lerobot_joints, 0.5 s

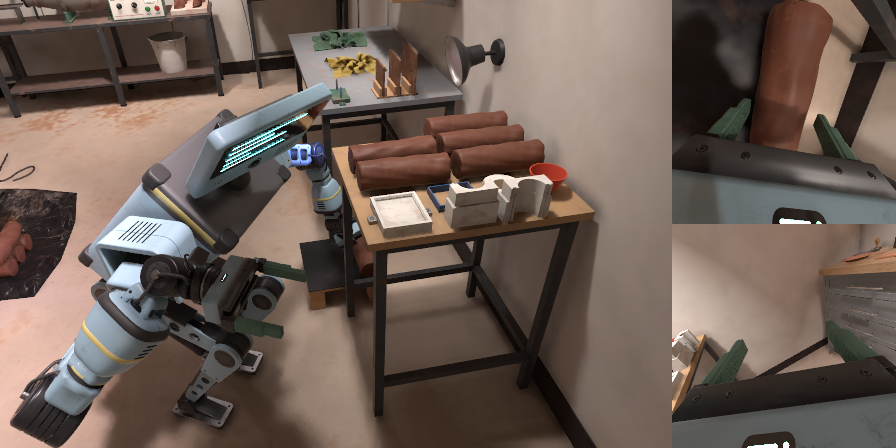R joints 50 80 40 138 59 -61 -132, 532 -383 948, 99 8 -8, 8 -100 -4, 110. L joints 62 69 -91 70 -7 -28 37, 320 674 198, 29 46 -84, 75 43 50, 89. Torso joints 87. Base. Camera 807 -878 1507, -28 75 -59, 94 32 -4
{"right_j1.pos": 49.8, "right_j2.pos": 80.5, "right_j3.pos": 39.6, "right_j4.pos": 138.3, "right_j5.pos": 59.1, "right_j6.pos": -61.3, "right_j7.pos": -132.4, "right_grip.pos": 100, "left_j1.pos": 61.8, "left_j2.pos": 69.0, "left_j3.pos": -90.7, "left_j4.pos": 69.6, "left_j5.pos": -6.7, "left_j6.pos": -28.3, "left_j7.pos": 36.7, "left_grip.pos": 81, "t1.pos": 87.1, "forward.pos": 0.0, "left.pos": 0.0, "turn_left.pos": 0.0}

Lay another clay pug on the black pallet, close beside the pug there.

{"right_j1.pos": 49.8, "right_j2.pos": 80.5, "right_j3.pos": 39.7, "right_j4.pos": 138.2, "right_j5.pos": 59.1, "right_j6.pos": -61.3, "right_j7.pos": -132.5, "right_grip.pos": 100, "left_j1.pos": 58.3, "left_j2.pos": 94.3, "left_j3.pos": -87.2, "left_j4.pos": 103.8, "left_j5.pos": -16.9, "left_j6.pos": -35.8, "left_j7.pos": 39.9, "left_grip.pos": 85, "t1.pos": 87.1, "forward.pos": 0.0, "left.pos": -0.1, "turn_left.pos": 0.0}
